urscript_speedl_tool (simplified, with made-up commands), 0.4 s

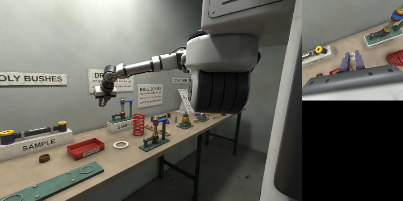R -281 151 809, -39 76 52, 80 0 60, 16. Base. Camera 1119, 0 15 99, 100 -2 0

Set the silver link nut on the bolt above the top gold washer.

speedl(in_tool([-0.124, 0.163, -0.115, -0.41, 0.00, 0.50]), a=5)
rq_move(255)
set_base([0.000, 0.000, 0.000])
